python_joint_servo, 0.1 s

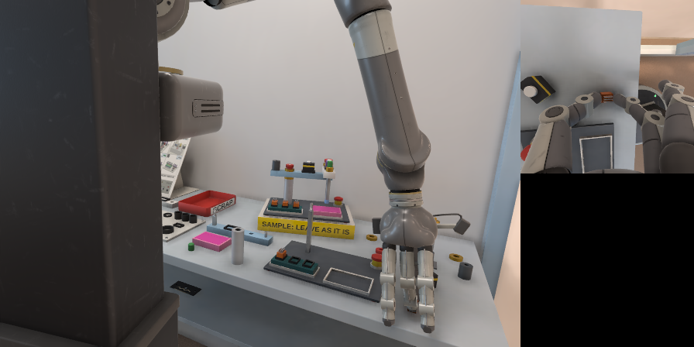R joints 43 63 -20 108 27 11 112, 244 -460 30, -16 -17 -97, -95 30 10, 20, tips 0 -22 175, 30 95 176, 0 21 178, -30 96 176. Torso joints 914. Base. Camera -380 -292 385, 95 22 -21, 24 -97 4
arm.servo_j([0.755, 1.100, -0.349, 1.891, 0.476, 0.185, 1.960])
arm.gripper.move(0.020)
arm.move_thumb(0.000, -0.022, 0.175)
arm.move_index(0.030, 0.095, 0.176)
arm.move_middle(0.000, 0.021, 0.178)
arm.move_ring(-0.030, 0.096, 0.176)
torso.move(0.914)
base.move(0.000, 0.000, 0.000)

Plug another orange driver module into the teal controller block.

arm.servo_j([0.753, 1.095, -0.351, 1.894, 0.475, 0.187, 1.959])
arm.gripper.move(0.033)
arm.move_thumb(0.000, -0.029, 0.176)
arm.move_index(0.030, 0.108, 0.169)
arm.move_middle(0.000, 0.028, 0.178)
arm.move_ring(-0.030, 0.109, 0.169)
